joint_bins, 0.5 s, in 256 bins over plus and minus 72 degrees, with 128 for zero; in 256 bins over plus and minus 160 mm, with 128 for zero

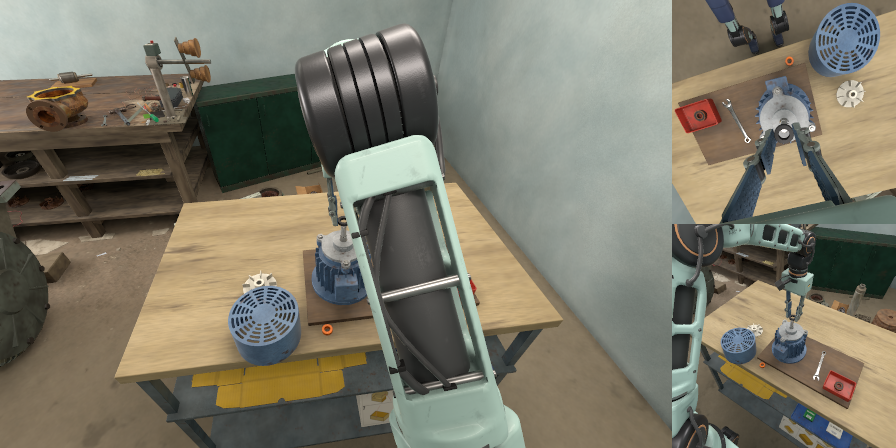R joints -24 33 -29 83 16 69 -7, 572 41 248, -1 0 -100, 0 100 0, 31. Torso joints 385. Base. Head -7 40. Camera 4 125 710, 76 -9 -65, -11 -99 0

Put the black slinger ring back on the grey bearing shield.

129 133 131 135 130 117 126 0 128 128 128 128 128 128
